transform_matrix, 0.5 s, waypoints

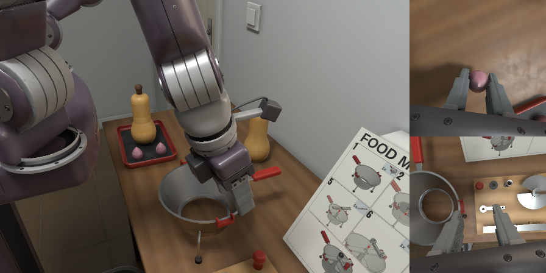R 331 -343 230, 33 3 -95, 9 -100 0, 47. L 478 214 67, 29 -21 -93, -60 -80 -1, 29. Base. Camera 138 -673 574, 33 78 -52, 92 -39 0
right matrix: 0.941 0.093 0.325 0.331 0.089 -0.996 0.026 -0.343 0.326 0.004 -0.945 0.230; gripper: 0.047
left matrix: 0.745 -0.600 0.291 0.478 -0.562 -0.800 -0.211 0.214 0.359 -0.006 -0.933 0.067; gripper: 0.029
base: 0.000 0.000 0.000

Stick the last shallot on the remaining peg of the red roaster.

right matrix: 0.941 0.093 0.325 0.331 0.089 -0.996 0.026 -0.343 0.326 0.005 -0.945 0.230
left matrix: 0.523 -0.830 0.196 0.342 -0.775 -0.558 -0.296 0.302 0.355 0.003 -0.935 0.069; gripper: 0.027
